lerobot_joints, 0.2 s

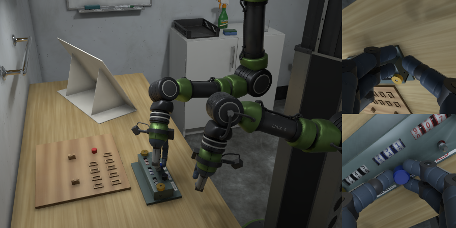R joints 12 -14 115 31 -75 128, 417 -239 61, 0 0 -100, -78 -62 0, 8, tips 0 -13 144, 12 13 146, -12 12 146. L joints -36 3 107 -15 -94 -104, 420 -60 114, -15 -39 -91, 75 55 -36, 6, tips 0 12 145, 12 -11 146, -12 -11 147. Torso joints 669. Base. Camera 963 460 710, -57 -67 -47, -77 64 1
{"right_j1.pos": 12.4, "right_j2.pos": -14.2, "right_j3.pos": 114.9, "right_j4.pos": 31.1, "right_j5.pos": -75.3, "right_j6.pos": 128.0, "right_grip.pos": 7, "right_thumb_x.pos": 0.0, "right_thumb_y.pos": -13.2, "right_thumb_z.pos": 144.4, "right_index_x.pos": 11.5, "right_index_y.pos": 13.1, "right_index_z.pos": 146.1, "right_middle_x.pos": -11.5, "right_middle_y.pos": 11.7, "right_middle_z.pos": 146.1, "left_j1.pos": -36.0, "left_j2.pos": 3.4, "left_j3.pos": 106.9, "left_j4.pos": -15.1, "left_j5.pos": -94.1, "left_j6.pos": -104.4, "left_grip.pos": 5, "left_thumb_x.pos": 0.0, "left_thumb_y.pos": 12.4, "left_thumb_z.pos": 145.3, "left_index_x.pos": 11.5, "left_index_y.pos": -10.9, "left_index_z.pos": 146.4, "left_middle_x.pos": -11.5, "left_middle_y.pos": -10.8, "left_middle_z.pos": 146.5, "t1.pos": 669.4, "forward.pos": 0.0, "left.pos": 0.0, "turn_left.pos": 0.0}

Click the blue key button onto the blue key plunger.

{"right_j1.pos": 12.4, "right_j2.pos": -14.2, "right_j3.pos": 115.2, "right_j4.pos": 31.1, "right_j5.pos": -75.7, "right_j6.pos": 128.2, "right_grip.pos": 0, "right_thumb_x.pos": 0.0, "right_thumb_y.pos": -3.1, "right_thumb_z.pos": 140.5, "right_index_x.pos": 11.5, "right_index_y.pos": 3.5, "right_index_z.pos": 142.7, "right_middle_x.pos": -11.5, "right_middle_y.pos": 3.3, "right_middle_z.pos": 142.9, "left_j1.pos": -36.0, "left_j2.pos": 3.4, "left_j3.pos": 106.9, "left_j4.pos": -15.1, "left_j5.pos": -94.1, "left_j6.pos": -104.4, "left_grip.pos": 5, "left_thumb_x.pos": 0.0, "left_thumb_y.pos": 12.6, "left_thumb_z.pos": 145.4, "left_index_x.pos": 11.5, "left_index_y.pos": -10.8, "left_index_z.pos": 145.7, "left_middle_x.pos": -11.5, "left_middle_y.pos": -10.2, "left_middle_z.pos": 145.8, "t1.pos": 669.4, "forward.pos": -0.1, "left.pos": -0.1, "turn_left.pos": 0.0}
